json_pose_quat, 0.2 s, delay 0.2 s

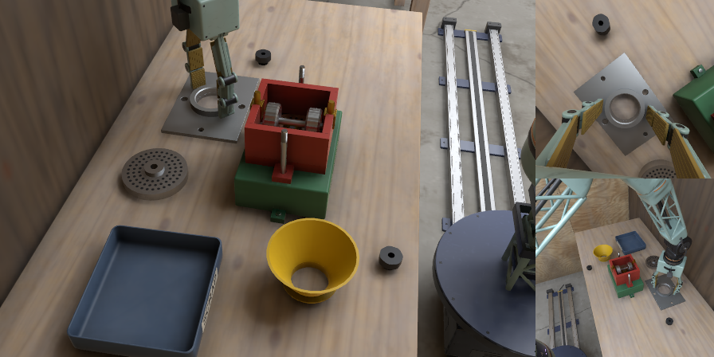R 832 120 855, 0 0 -100, -71 71 0, 105. Camera 543 1009 1555, 13 -69 -72, -98 -19 1
{"arm": {"position": [0.832, 0.120, 0.855], "rotation": [0.000, 0.382, -0.924, 0.002], "gripper": 0.105}}

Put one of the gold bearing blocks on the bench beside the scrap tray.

{"arm": {"position": [0.822, 0.133, 0.934], "rotation": [0.002, 0.457, -0.890, 0.001], "gripper": 0.065}}
